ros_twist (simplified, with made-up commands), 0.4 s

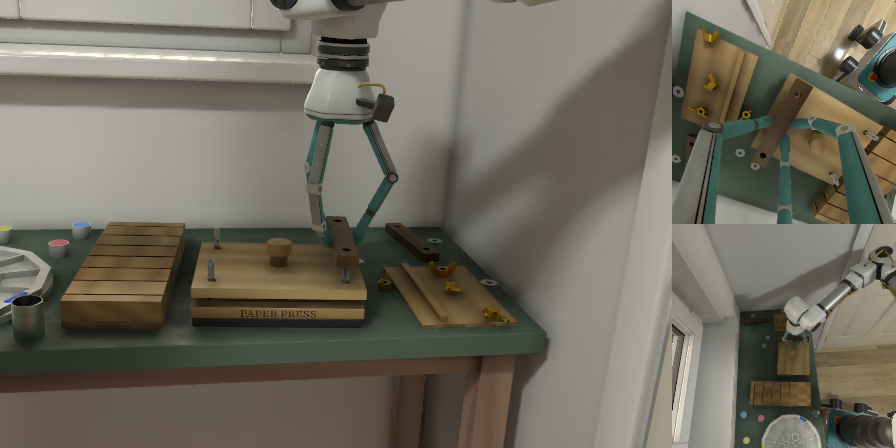R 427 -363 89, 1 -1 -100, -11 99 -1, 25, tips 0 -25 199, 14 8 198, -12 9 198. Base. Camera -451 -380 380, 95 2 -30, 4 -100 5

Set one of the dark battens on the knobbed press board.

twist: {linear: {x: -0.001, y: -0.001, z: -0.045}, angular: {x: 0.00, y: 0.00, z: 0.00}}
gripper: {position: 0.010}
thumb: {thumb_x: 0.000, thumb_y: 0.000, thumb_z: 0.000}
index: {index_x: 0.000, index_y: 0.000, index_z: 0.000}
middle: {middle_x: 0.000, middle_y: 0.000, middle_z: 0.000}
cmd_vel: {linear: {x: 0.000, y: 0.000}, angular: {z: 0.000}}
